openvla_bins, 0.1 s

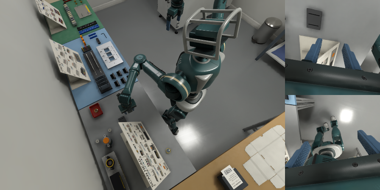R 208 -481 954, 5 44 90, 65 -69 31, 110. L -96 116 1029, 5 44 90, 88 -44 17, 48. Base. Camera 2004, -5 -44 -90

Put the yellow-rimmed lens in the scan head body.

128 128 128 128 128 128 255 128 128 128 128 128 128 111 113 116 128
